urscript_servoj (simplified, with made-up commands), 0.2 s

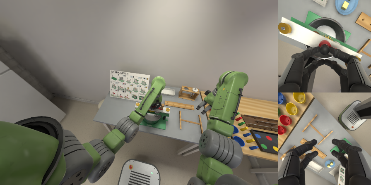R joints 17 0 91 25 112 157 -39, 521 -331 303, 0 1 -100, -70 72 0, 39, tips 18 -28 147, 18 27 147, -18 27 147, -18 -27 147. L joints -25 13 45 59 69 -158 -152, 526 -8 209, 0 0 -100, 41 -91 0, 19, tips 18 17 146, 18 -18 146, -18 -6 141, -18 6 141. Torso joints 834. Base. Camera 111 16 839, 64 14 -75, 22 -98 0
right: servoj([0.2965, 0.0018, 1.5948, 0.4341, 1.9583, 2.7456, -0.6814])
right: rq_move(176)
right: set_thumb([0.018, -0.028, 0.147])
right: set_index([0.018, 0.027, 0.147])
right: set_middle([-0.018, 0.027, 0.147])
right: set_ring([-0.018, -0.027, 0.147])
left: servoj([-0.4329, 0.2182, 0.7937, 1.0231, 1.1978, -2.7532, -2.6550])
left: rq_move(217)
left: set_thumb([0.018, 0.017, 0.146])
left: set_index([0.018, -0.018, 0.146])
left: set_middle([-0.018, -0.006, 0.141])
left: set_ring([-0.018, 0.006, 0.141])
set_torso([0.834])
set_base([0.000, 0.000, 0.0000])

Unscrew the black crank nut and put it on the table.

right: rq_move(174)
right: set_index([0.018, 0.028, 0.147])
right: set_middle([-0.018, 0.028, 0.147])
right: set_ring([-0.018, -0.028, 0.147])
left: servoj([-0.4350, 0.2207, 0.7980, 1.0124, 1.1898, -2.7448, -2.6258])
left: rq_move(248)
left: set_thumb([0.018, 0.001, 0.140])
left: set_index([0.018, 0.004, 0.137])
left: set_middle([-0.018, 0.004, 0.138])
left: set_ring([-0.018, -0.004, 0.137])
